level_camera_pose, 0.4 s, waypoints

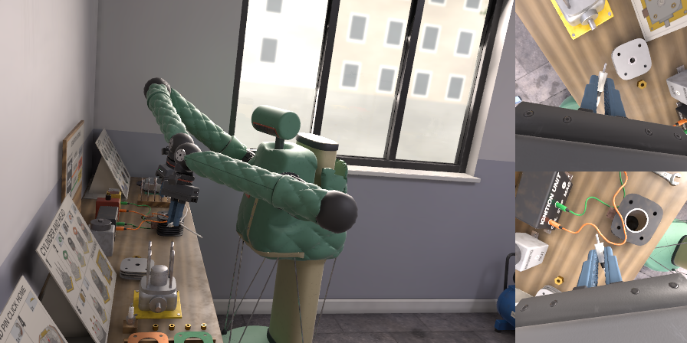R -287 527 1733, -26 94 20, 61 0 79, 11. L -204 527 1442, -11 97 -22, -88 0 47, 12. Camera 715, 3 23 97, 99 -12 0
R428632683474594520561500579011 L449632610489597478412500547012

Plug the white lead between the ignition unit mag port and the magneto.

R412639691468594509528500596000 L428639633482597485435500576000
